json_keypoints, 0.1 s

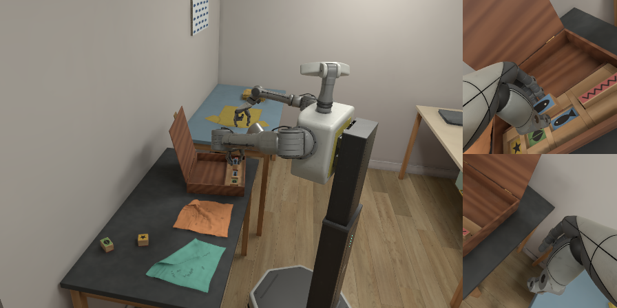R 696 -458 194, -14 5 -99, 83 55 -9, 34, tips 13 16 134, 16 85 135, 7 47 80, -11 43 71. L 551 -143 108, -1 1 -100, -89 -46 0, 22, tips 15 -30 134, 25 -69 135, 6 -69 135, -11 -68 132. Base. Camera -367 1445 1118, 45 -76 -46, -85 -53 4
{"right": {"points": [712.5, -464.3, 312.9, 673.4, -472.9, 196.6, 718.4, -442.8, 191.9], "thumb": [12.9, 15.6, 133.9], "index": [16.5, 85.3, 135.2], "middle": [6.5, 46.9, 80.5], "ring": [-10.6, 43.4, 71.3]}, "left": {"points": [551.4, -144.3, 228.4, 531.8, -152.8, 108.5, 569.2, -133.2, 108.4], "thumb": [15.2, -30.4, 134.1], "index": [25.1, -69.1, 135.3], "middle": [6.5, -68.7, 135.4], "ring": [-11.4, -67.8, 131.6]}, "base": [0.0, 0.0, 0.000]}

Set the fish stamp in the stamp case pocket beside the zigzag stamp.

{"right": {"points": [712.6, -463.9, 313.0, 673.4, -472.5, 196.7, 718.4, -442.4, 192.0], "thumb": [11.9, 15.7, 133.8], "index": [16.5, 85.4, 135.1], "middle": [6.5, 46.9, 80.7], "ring": [-10.6, 43.4, 72.0]}, "left": {"points": [552.3, -162.9, 203.3, 540.4, -168.9, 83.2, 564.6, -156.2, 83.3], "thumb": [15.3, -48.5, 129.1], "index": [23.9, -59.5, 132.6], "middle": [5.9, -63.8, 134.1], "ring": [-11.3, -65.3, 131.1]}}
